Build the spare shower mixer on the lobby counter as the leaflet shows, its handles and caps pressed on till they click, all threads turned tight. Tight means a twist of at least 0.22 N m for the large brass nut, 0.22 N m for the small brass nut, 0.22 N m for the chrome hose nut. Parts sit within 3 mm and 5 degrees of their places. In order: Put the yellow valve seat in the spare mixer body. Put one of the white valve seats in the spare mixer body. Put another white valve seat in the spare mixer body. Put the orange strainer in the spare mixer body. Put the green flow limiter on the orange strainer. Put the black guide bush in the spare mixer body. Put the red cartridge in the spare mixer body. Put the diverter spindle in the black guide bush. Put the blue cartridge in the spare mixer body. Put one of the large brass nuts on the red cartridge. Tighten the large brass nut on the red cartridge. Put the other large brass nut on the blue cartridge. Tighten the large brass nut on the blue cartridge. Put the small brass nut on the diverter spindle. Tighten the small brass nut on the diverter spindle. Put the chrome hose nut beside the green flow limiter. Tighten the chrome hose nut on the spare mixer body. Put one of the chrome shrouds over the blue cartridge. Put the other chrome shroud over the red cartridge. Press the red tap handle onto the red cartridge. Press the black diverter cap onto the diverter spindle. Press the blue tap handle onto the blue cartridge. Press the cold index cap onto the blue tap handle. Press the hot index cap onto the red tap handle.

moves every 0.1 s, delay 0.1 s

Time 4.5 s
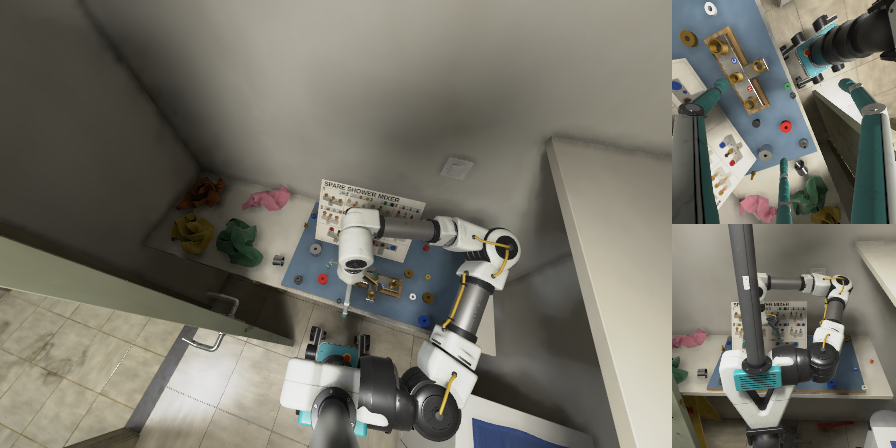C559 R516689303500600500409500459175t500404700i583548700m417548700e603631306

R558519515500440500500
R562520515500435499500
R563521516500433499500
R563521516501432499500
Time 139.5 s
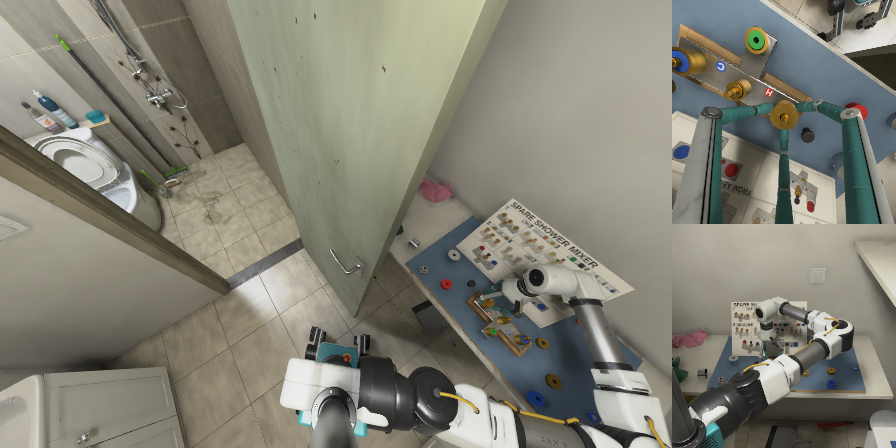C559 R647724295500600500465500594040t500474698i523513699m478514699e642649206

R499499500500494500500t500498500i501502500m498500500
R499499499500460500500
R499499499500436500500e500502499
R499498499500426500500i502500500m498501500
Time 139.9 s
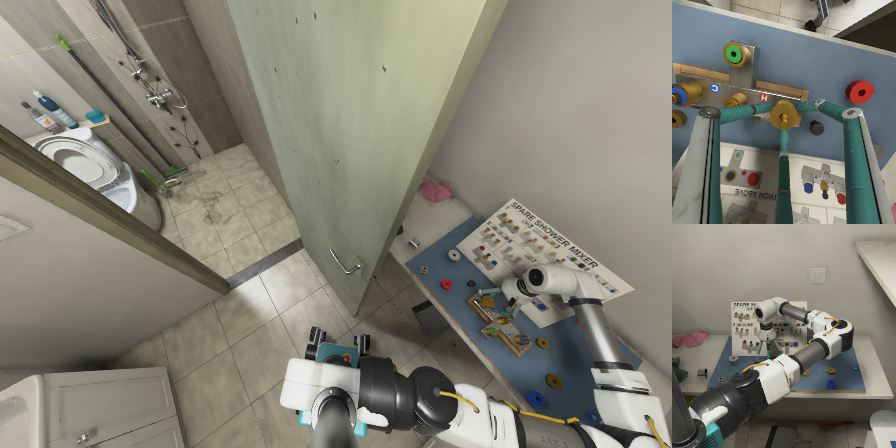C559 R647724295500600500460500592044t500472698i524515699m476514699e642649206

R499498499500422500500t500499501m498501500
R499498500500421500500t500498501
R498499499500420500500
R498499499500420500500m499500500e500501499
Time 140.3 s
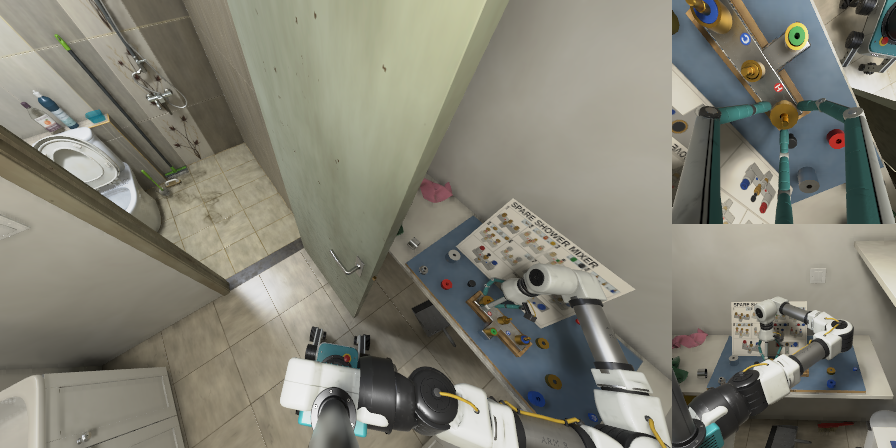C559 R647723295500600500405500532047t500470699i526515699m474515699e642649206

R498499499500420500500t500499500
R499498499500421500500
R499498500500421500500
R499498499500421500500i501501500
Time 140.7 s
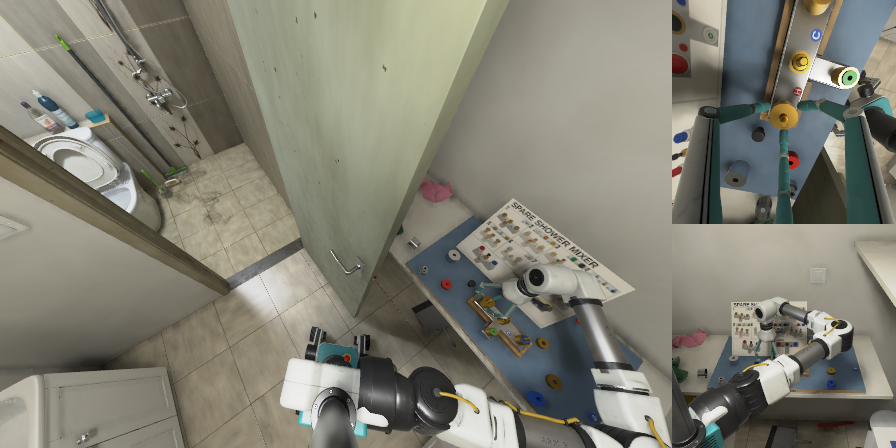C559 R647723295500600500414500449048t500469699i526515699m473515699e642649206

R499499499500420500500e500501498
R499499499501420500500
R499499499501420500500
R498498499500420500500
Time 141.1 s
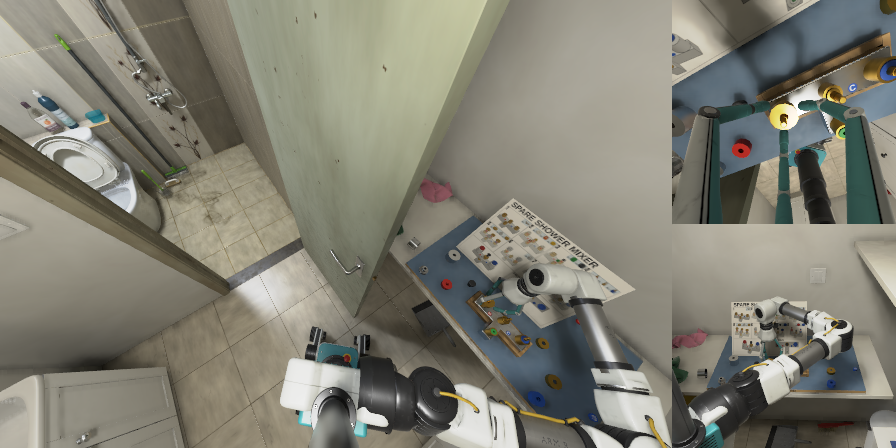C559 R647723295500600500483500401049t500469699i527516699m473515699e642649206

R498498499500420500500e500502499
R498498500500421500500
R499499500500421500500
R499498500500421500500
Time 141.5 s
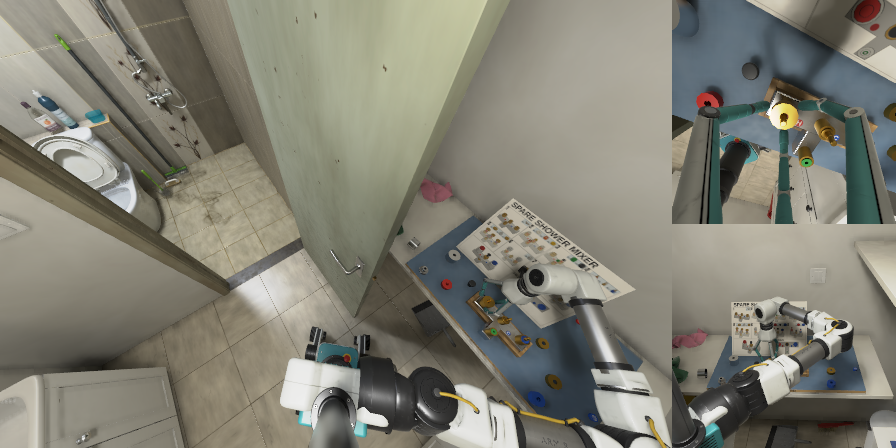C559 R647723295500600500564500423049t500469699i527516699m473515699e642649206

R499498499500420500500
R499498499500420500500e500501498
R499499499500420500500
R499499499500420500500t500502500i499499500m502499500
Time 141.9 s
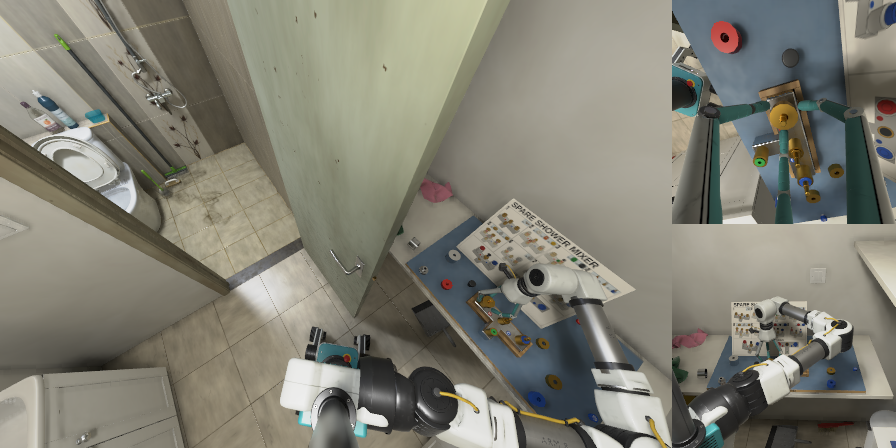C559 R647723295500600500600500498049t500469699i527516699m473515699e642649205

R498499499500420500500t500504500i497498500m504498500
R498499499500425500500t500504500m504498500
R499498499500445500500t500504500i497498500m504498500
R499498500500468500500i497498500
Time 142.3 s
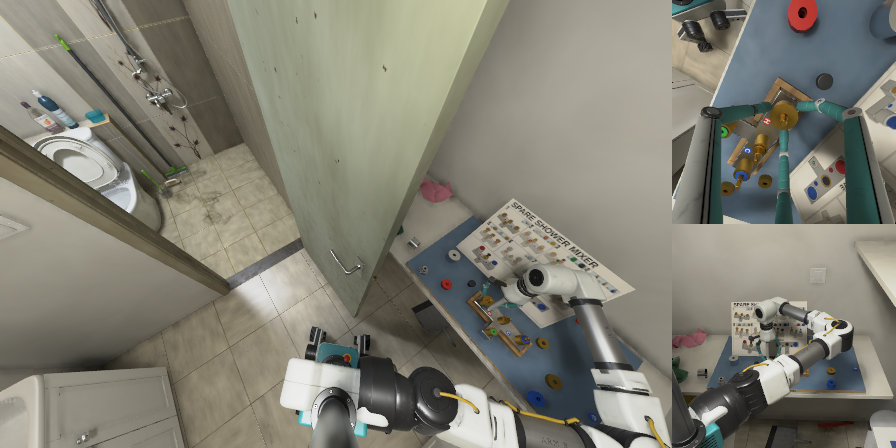C559 R647723295500600500568500573042t500473699i524514699m476514699e642649205

Rt500506498i492496498m509495497
Rt500520494i476486492m525486491
Rt500532488i462478483m540478482
Rt500534487i460476480m543477479
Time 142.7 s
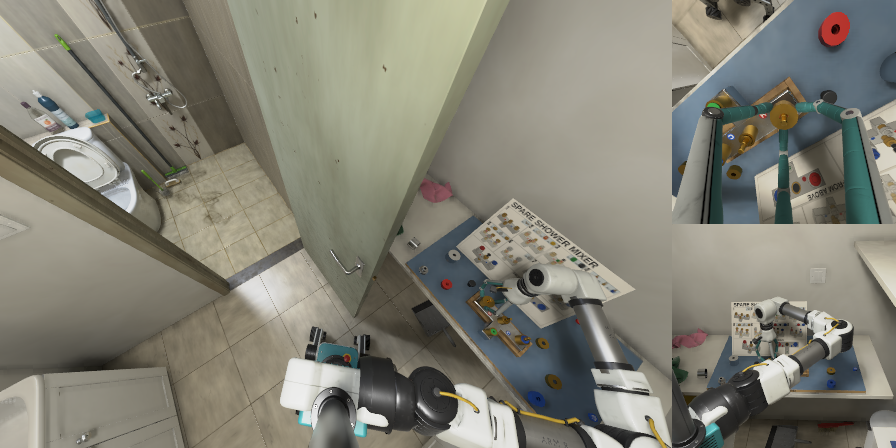C559 R647723295500600500554500584037t500475699i521513699m478512699e642649206

R499498499500503500500t500532488i462477482m541478481
R499498500500522500500e501505500
R499498500500543500500
R498498500500561500500t500531489m539476481
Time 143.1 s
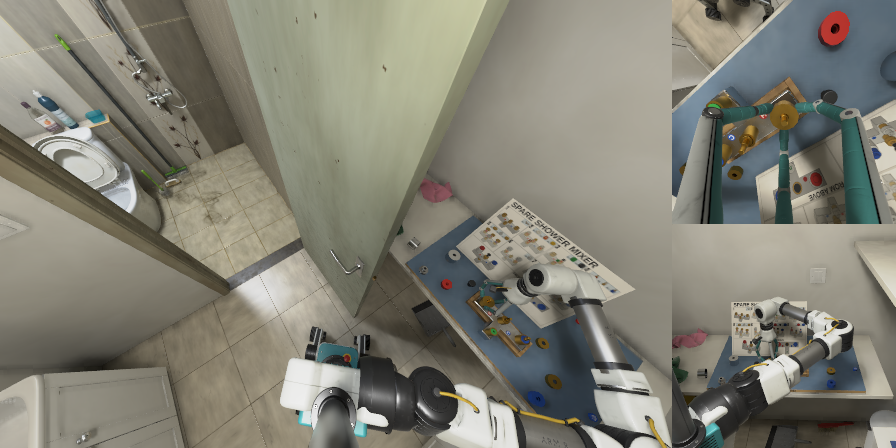C559 R647724295500600500562500578036t500476698i522512698m480513699e642650206

R498498500500570500500
R498498500500573500500
R499498500500574500500
R499498500500574500500
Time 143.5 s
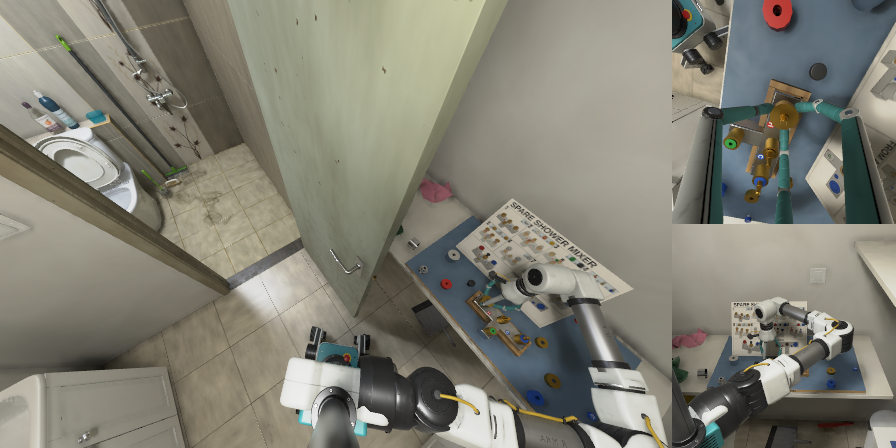C559 R647724295500600500598500517036t500476698i522512698m479513699e642650206

R499498500500574500500
R499498500500574500500t500530489i462479482m538476481e500502499
R499498499500574500500
R499498499500574500500
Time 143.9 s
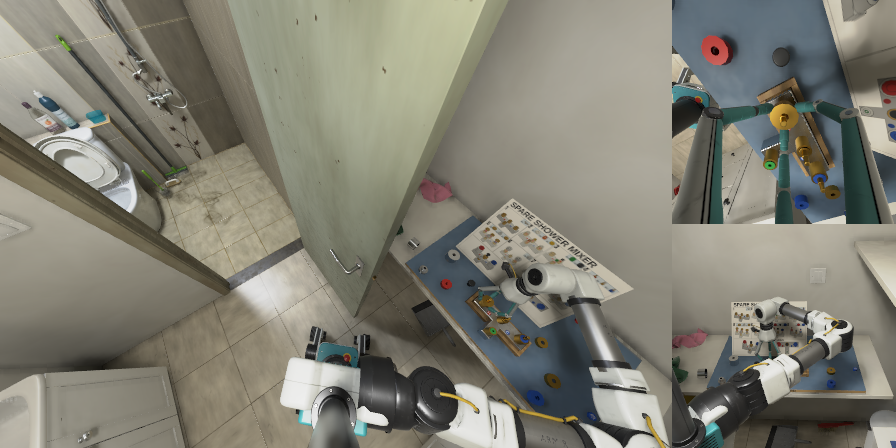C559 R647724295500600500575500434036t500476698i521513698m479512699e642650206

R499498499500574500500
R499498499500574499500t500531489i461477482m540476481
R499498499500574499500
R499498499500573499500e500501499
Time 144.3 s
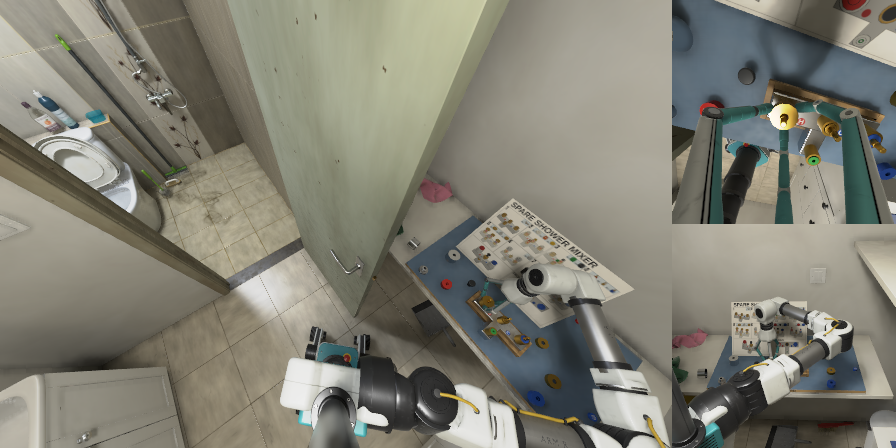C559 R647724295500600500505500400036t500476698i522512698m479512699e642649206

R499498499500573500500
R499498499500574500500t500530489i461478482m538476481
R499498499500571500500
R499498499500558500500
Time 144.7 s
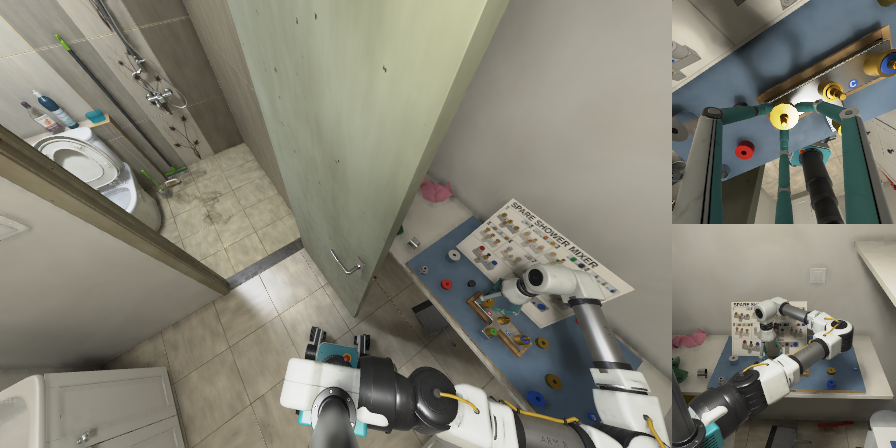C559 R647724295500600500440500420036t500476698i522512698m479512699e642649206

R499498499500543500500
R499498499500531500500
R498498499500525500500
R498498499500522499500
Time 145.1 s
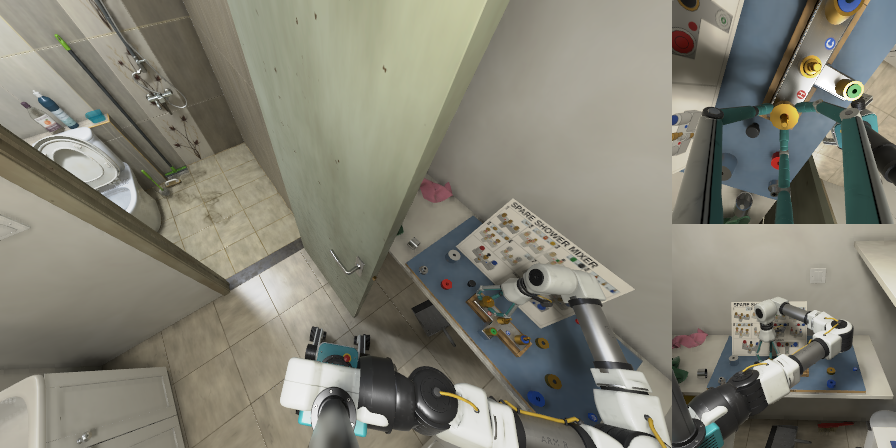C559 R647724295499600500410499457036t500476698i522512698m479512699e642649206

R498498499500521499500
R498498499500521499500t500531489i460478481m539475481e500502498
R499498499500521500500
R499498499500521500500
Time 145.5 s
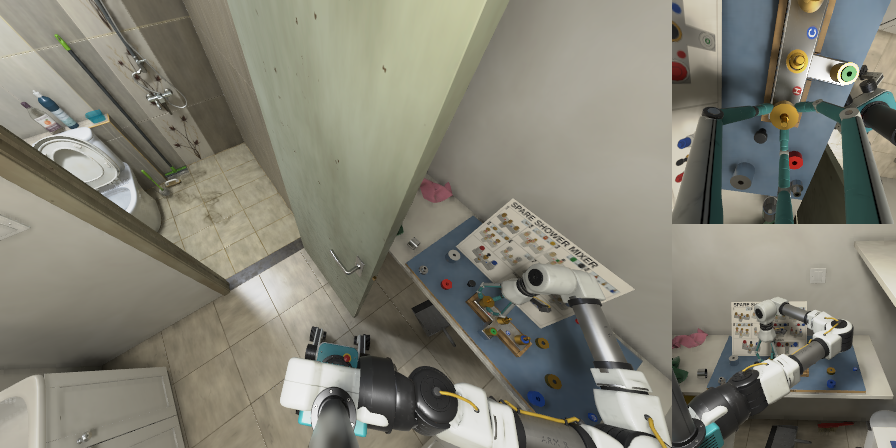C559 R647724295500600500402500479036t500476698i522512698m479512699e642649206

R499498499500521500500
R498498499500517500500
R498498499500513500500t500530489i460479481m537474481
R498498499500510500500
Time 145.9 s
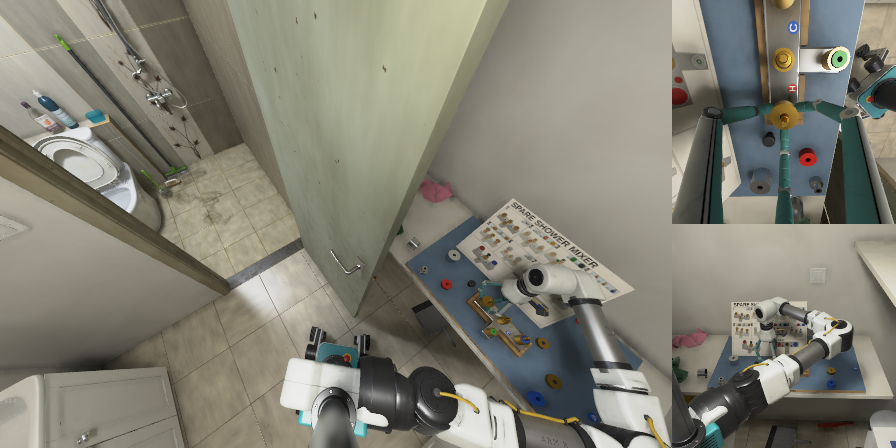C559 R647724295500600500400500501036t500476698i522512698m480513699e642649206

R498498499500508500500
R498498499500508500500
R498498499500507499500t500531489i459479481m538473481
R498498499500507499500
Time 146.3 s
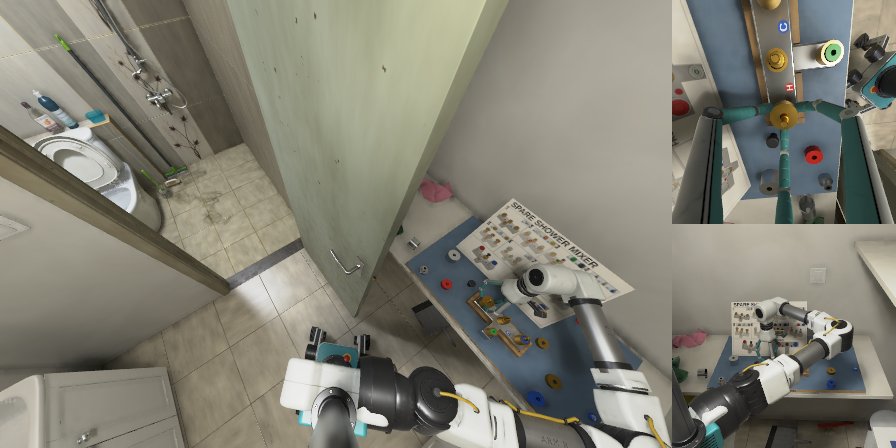C559 R647724295499600500400499509036t500476698i522512698m480513699e642649206

R498498499500507499500
R499498499500508500500
R499498499500508500500
R499498499500508500500t500530489i459481481m536473481
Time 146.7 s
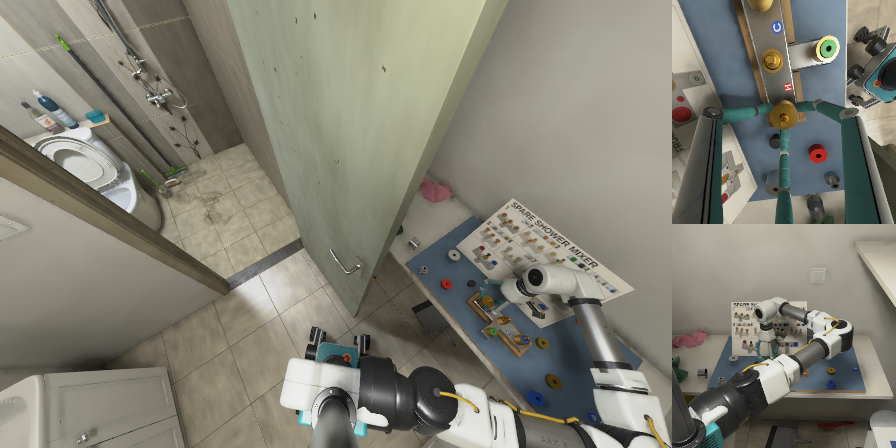C559 R647724295500600500402500517036t500476698i522511698m480513699e642649206

R498498499500508500500
R498498499500508500500
R498498499500508500500t500531489i458480480m537472480
R498498499500507500500
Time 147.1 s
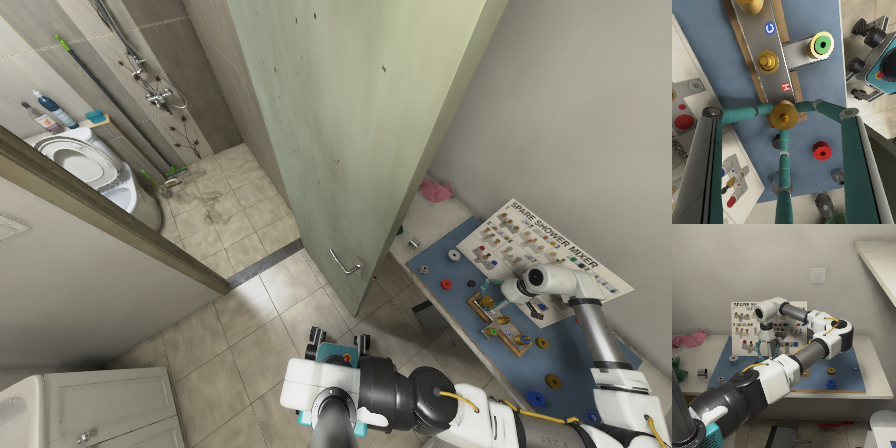C559 R647724295500600500403500524036t500476698i522512698m480512699e642649206

R499498499500498500500
hold
hold
hold
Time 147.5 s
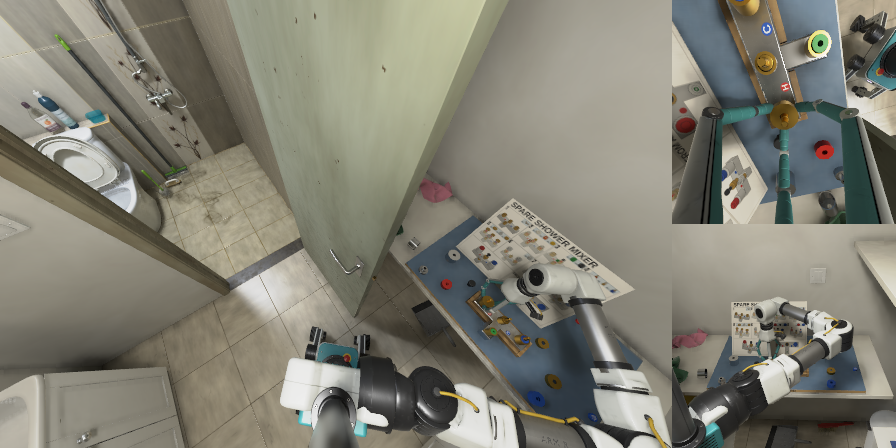C559 R647724295499600500403500524036t500476698i521512698m479512699e642649206

hold
R498498499500511500500
R498498499500520499500
R498498499500520499500
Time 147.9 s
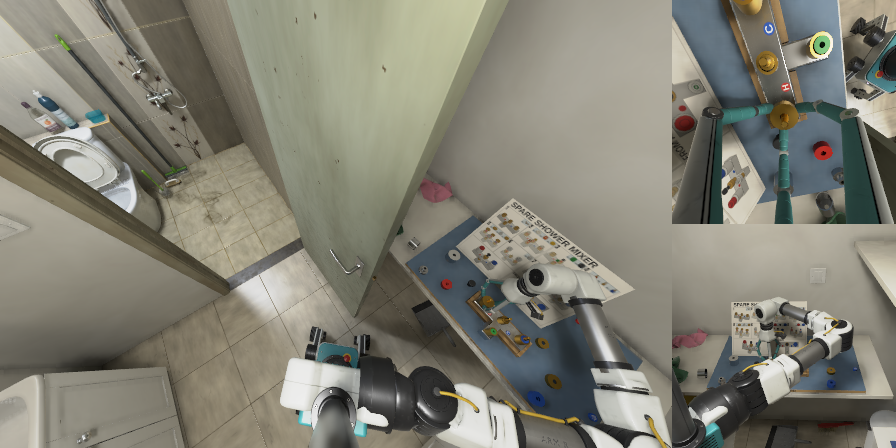C559 R647724295499600500404499527036t500476698i522512698m479512699e642649206

hold
R499498499500506500500
Ri458482480m536471480
hold
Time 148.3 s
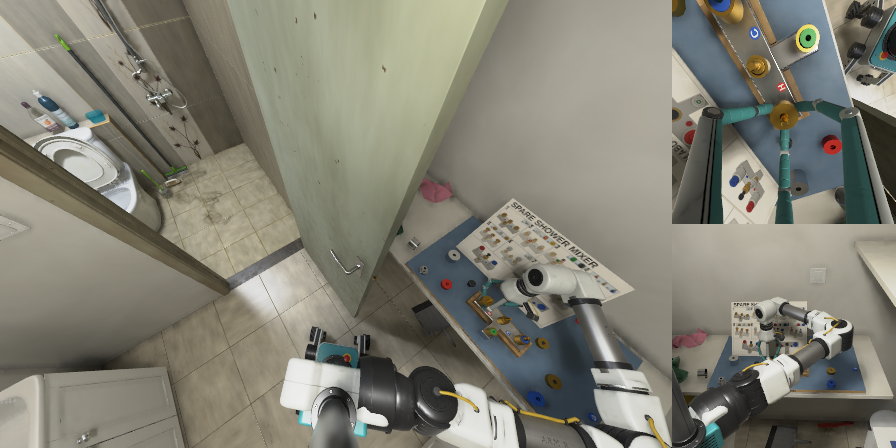C559 R647724295500600500409500540036t500476698i522511698m480513699e642649206

hold
Rt500530490i457482481m535470481
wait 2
Ri457483481m535469481
hold
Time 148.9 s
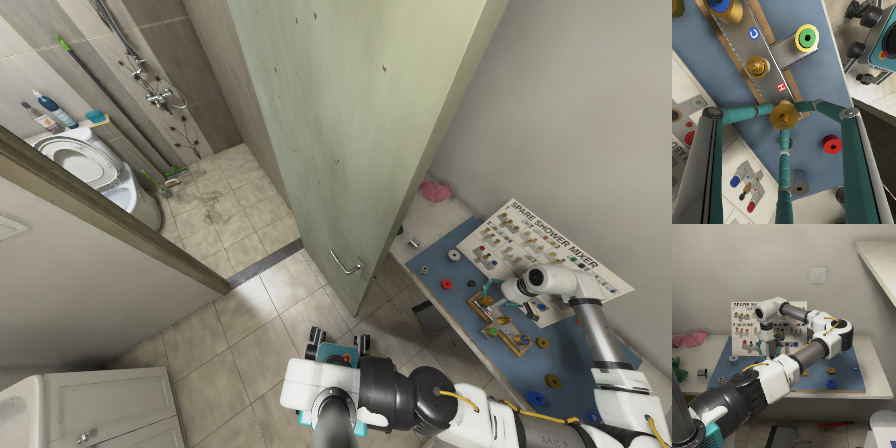C559 R647724295500600500409500540036t500476698i522511698m480513699e642649206

Rt500529490i458484481m534470481
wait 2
Rt500515496i478492493m518484493
R499498499500502500500t500500501i500500501m500500501
Rt500499500i501500500m499500500
R498496498500501500500t500499500i501501500m499500500
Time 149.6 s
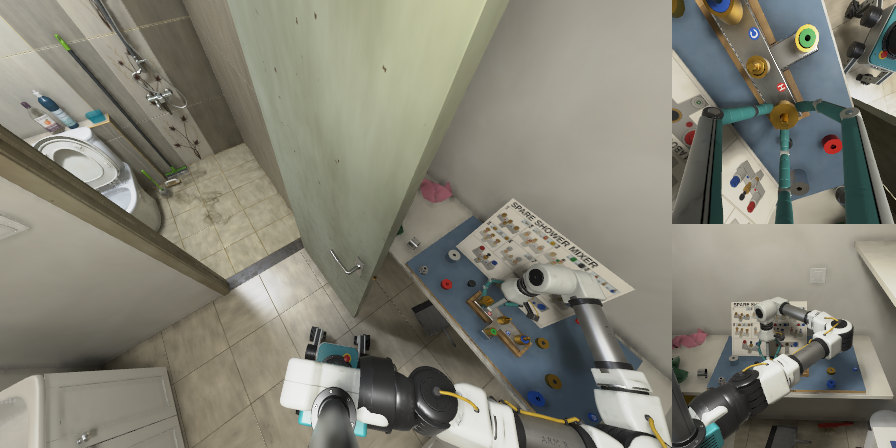C559 R647724295500600500409500541039t500474699i524512699m478514700e642649206

R498488499t500499499m499500499
R499476498500497500500t500498499i501501499m498500499
R504459491500484500500t500497500i502502500m497501500
R510449481500469500500m498501500
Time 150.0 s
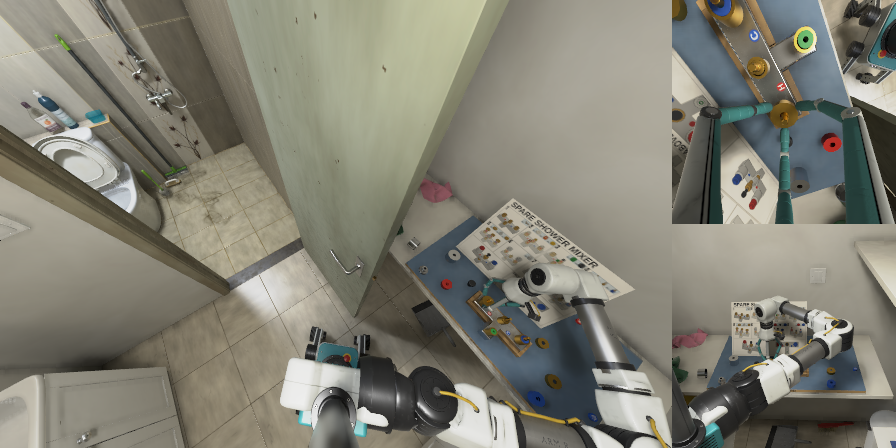C559 R647720295500600500408500540043t500472698i525513698m476515699e642648205

R522457463500452500500t500496501i503503500m496502500e491494471
R532473447500441499500i503502500
R540492436500434499500t500497501
R544503431500431500500i501501501m499500501e477491447
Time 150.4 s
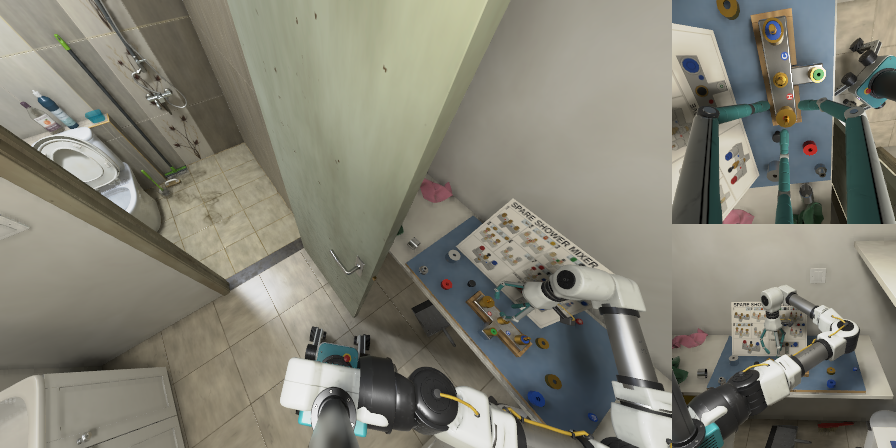C559 R656708281500600500402500483053t500467699i529516699m472517699e638645194

R545509429500430500500e476494451
R545511430500429500500e477497457
R545511429500429499500e476499459
R544512429500429499500e479501466
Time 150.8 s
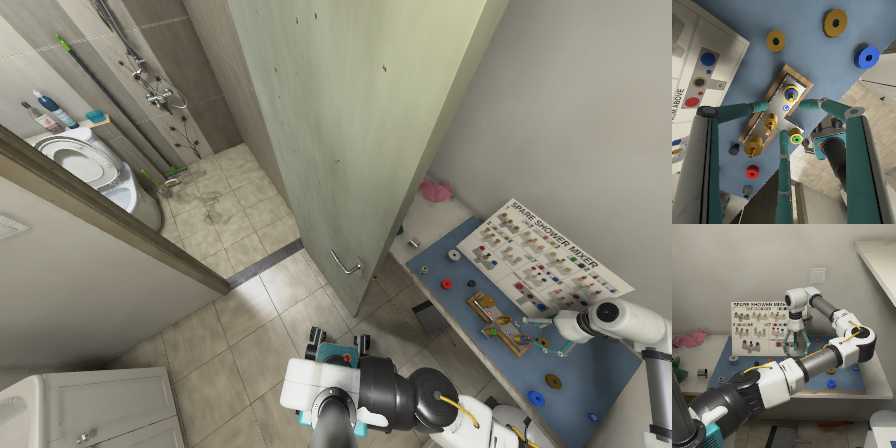C559 R669711262500600500433500426054t500467699i529517700m471517700e630644179

R544514429500429499500e481504471
R543518432500430499500t500499500e485506478
R537527441500434499500e489509484
R529534453500441499500e494513490
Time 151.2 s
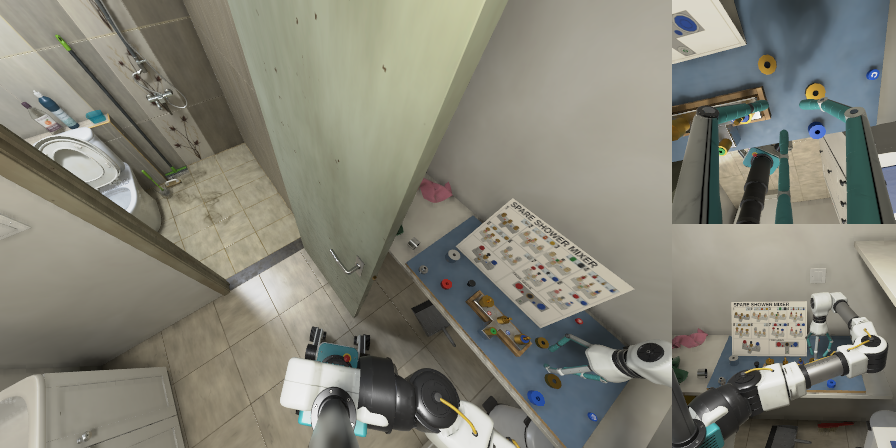C559 R683716241500600500502500400054t500466699i529517700m471517700e624645171

R518535470499456499500
R509530484499471499500
R503519494499484499500
hold
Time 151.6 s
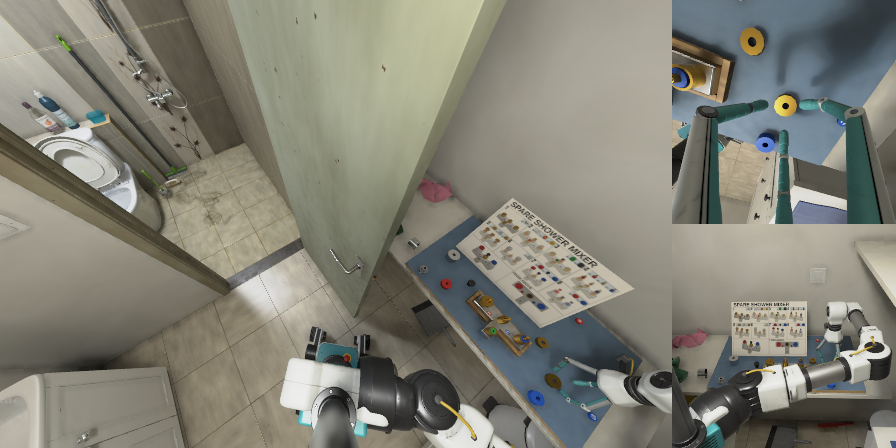C559 R689727231500600500547500412055t500466699i529517700m471517700e623648169

hold
hold
hold
hold
hold
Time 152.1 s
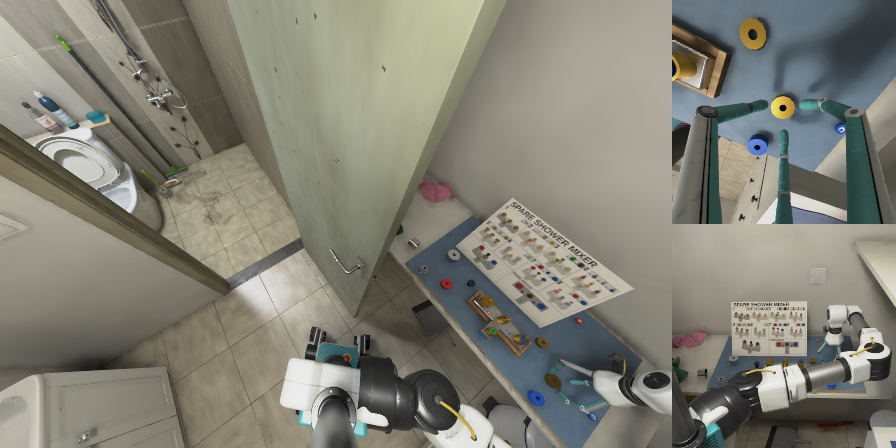C559 R689728231501600500551499414055t500466699i529517700m471517700e623648169

R498499501
R498499502
hold
hold
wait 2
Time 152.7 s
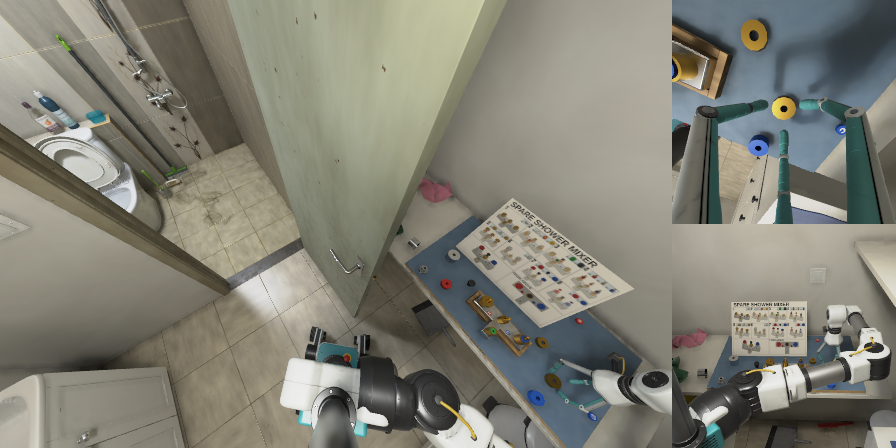C559 R689729231501600500551499414055t500466699i529517700m471517700e623648169

R499504501
R499509501
R500515501
R499518500501500501500t500503500i497498500m503498500
R499518500t500505500i495497500m505497500
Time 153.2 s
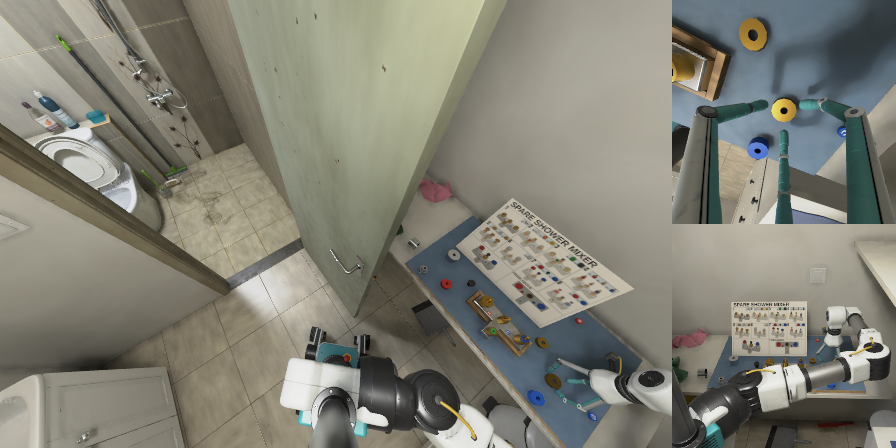C559 R689733231500600500551500414053t500467699i528516700m472516700e623649170

R499514500t500505500m505497500
R499509500500501500500t500505500i496498500m504498500
Rt500504499i494497498m506497498
Rt500513496i483490494m518490494
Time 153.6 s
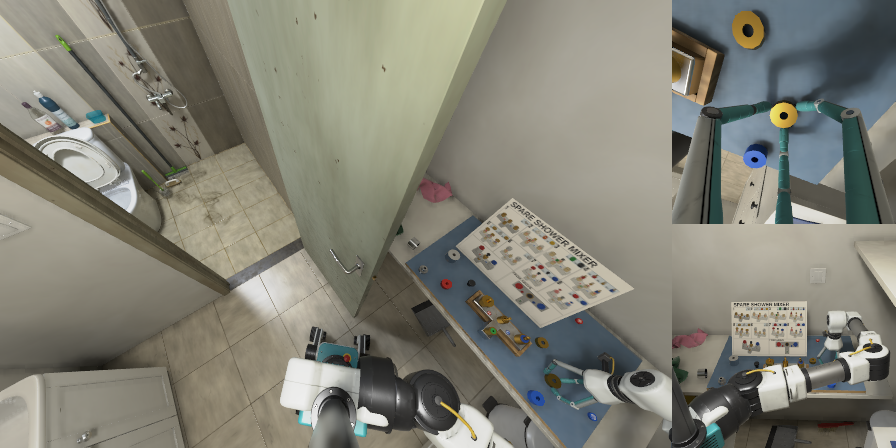C559 R689736231500600501551501414042t500472699i524514700m476514700e624650170

Rt500522493i471484489m530482488
Rt500525492i469482488m532481487
R498497500t500523493e503506503
R498492500t500522493i471483489m530482488
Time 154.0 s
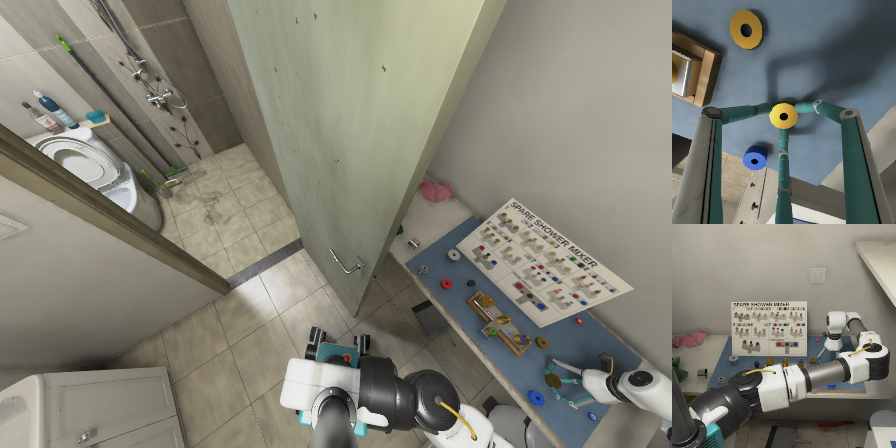C559 R689737231500600500550500413037t500475698i521513699m478513699e624650170

R499486500t500521493i473483489m529483488
R499482501t500520494i474484490m528484489
R499481501
R498486501i473483489m530483488
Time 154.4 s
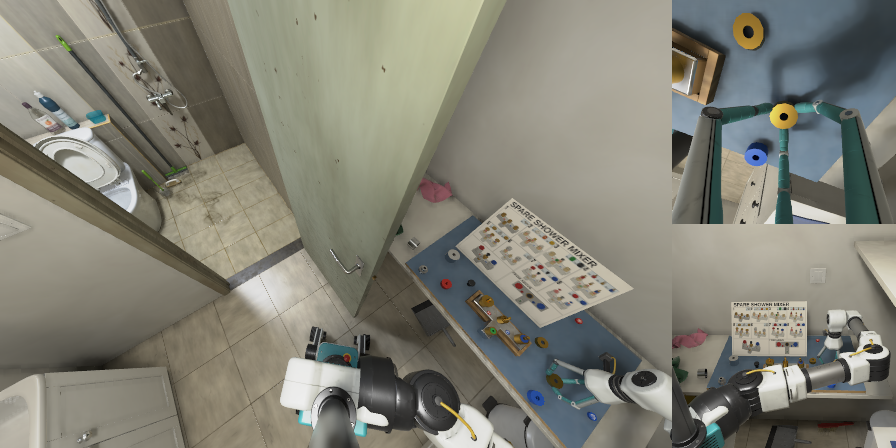C559 R689733231500600500550500413037t500475698i521513699m478513699e623650170

hold
R499496500
hold
hold
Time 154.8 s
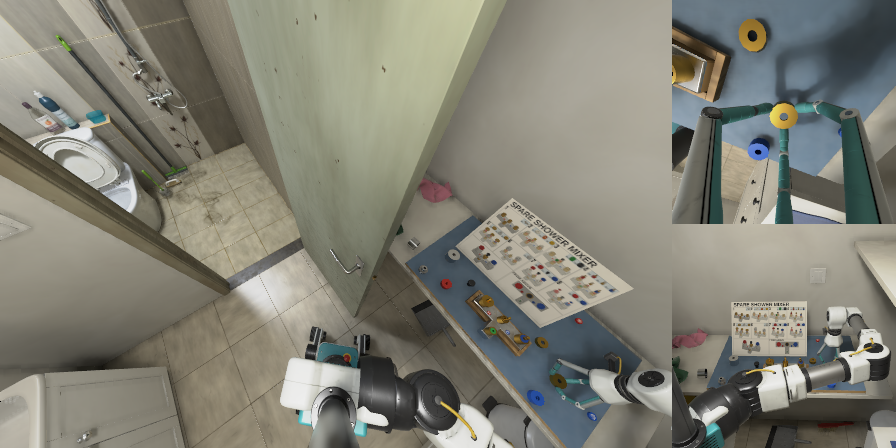C559 R689731231500600500550500413037t500475698i521513699m478513699e623649170

hold
R497488501500490500500
R495476505500479500500
R488462515500461500500e504496506
R481455528500447500500e507495510
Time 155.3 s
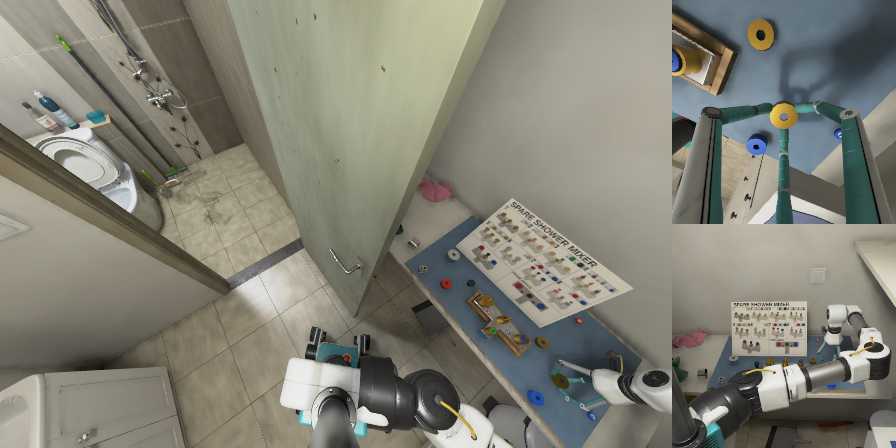C559 R687724234500600500570500429037t500475698i521513699m478513699e623647170

R474454539500436500500e510497514
R469457547500431500500e513497518
R465462551500429500500e515499521
R464467553500429500500e518500526
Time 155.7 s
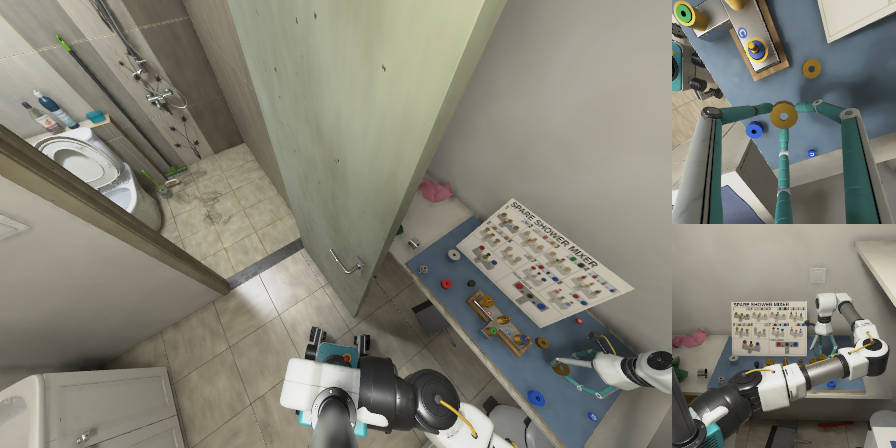C559 R678711248500600500600500494037t500475698i521513699m478513699e626646173

R465480552500431500500e518503527
R468495548500436500500e517505526
R476509534500450500500
R485516520500465500500
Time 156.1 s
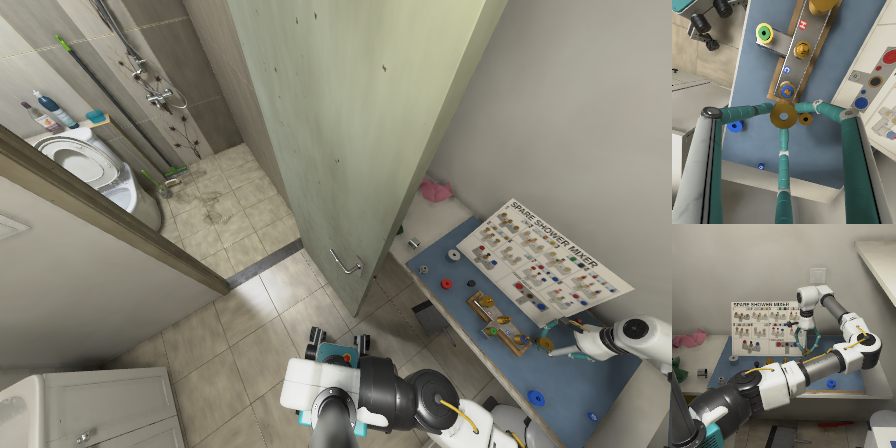C559 R670709261500600500585500552037t500475698i521513699m478513699e631647180

R493514508500481500500
hold
hold
hold
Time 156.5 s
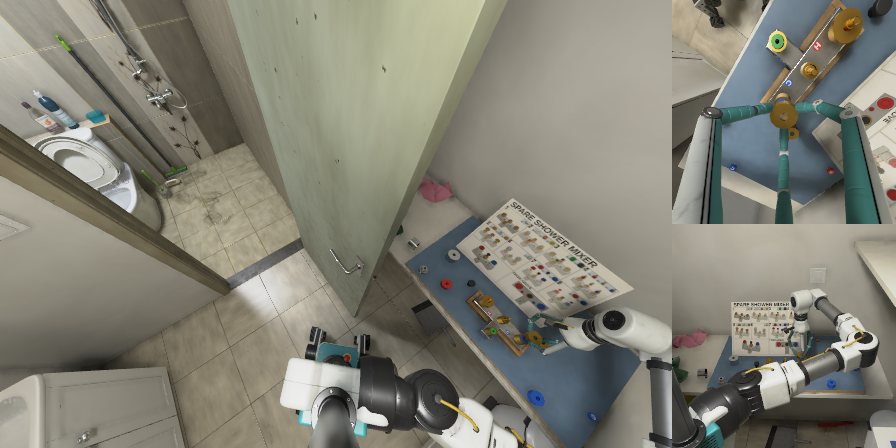C559 R669712263500600500575500566037t500475698i521513699m478513699e632647182

hold
hold
hold
R499499499
R499499498
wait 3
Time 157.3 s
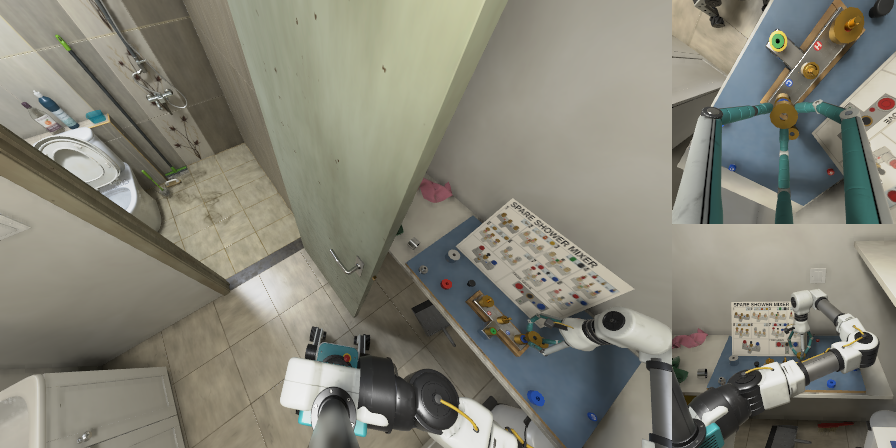C559 R669713263500600500575500566037t500475698i521513699m478513699e632647181

hold
R498504499
R497510499
R497518499
R497523500
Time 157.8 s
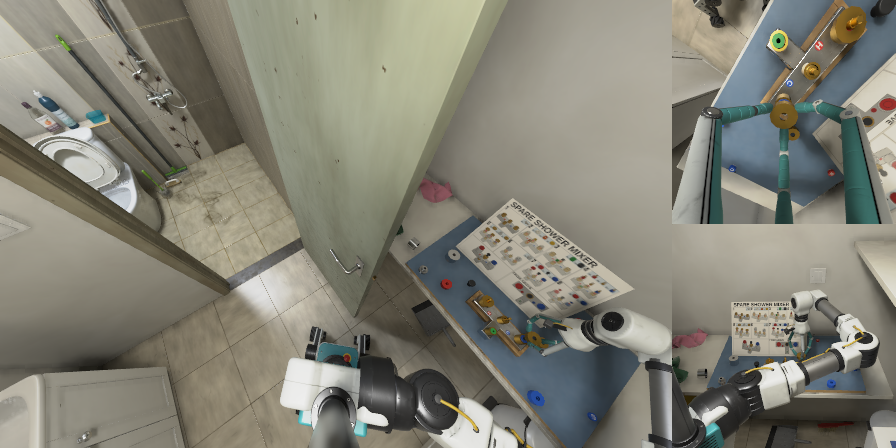C559 R668715263500600500575500566037t500475698i521513699m478513699e631647181

R498522500
R499518500
R499516499500499500500t500521494i470484489m532482487
Rt500521494i468483488
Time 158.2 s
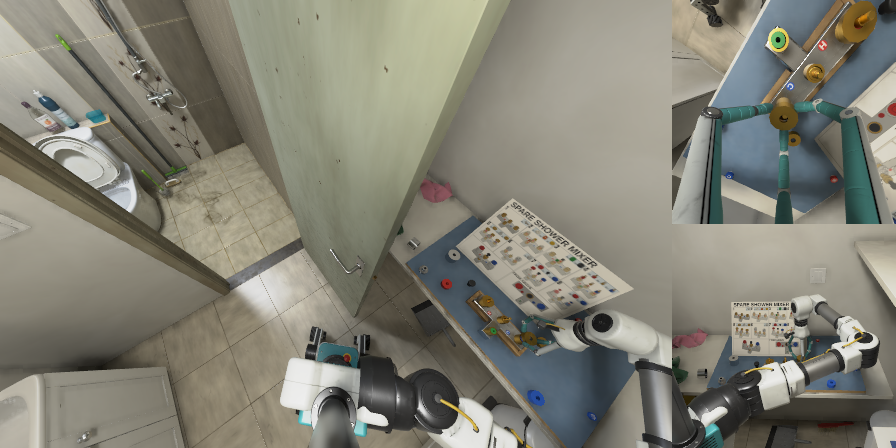C559 R669721263500600500575500566037t500475698i522511698m479513699e632647181

R499502499i468484488
R499501499500500500500
Ri469484488
hold
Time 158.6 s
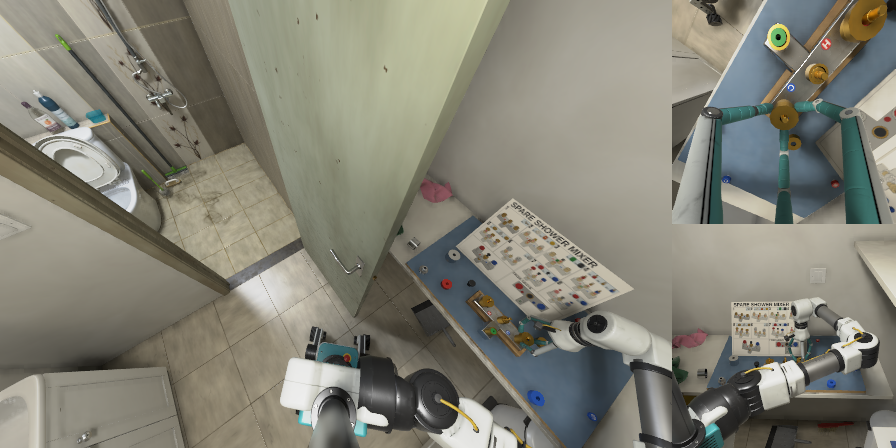C559 R669722263500600500575500566037t500476698i522511698m479513699e632647180

R499501499500504500500t500520494i469485488m530483488
R499501499500524500500e501503502
R499500499500547500500
R499500499500567500500i468485487m531482487e501502502
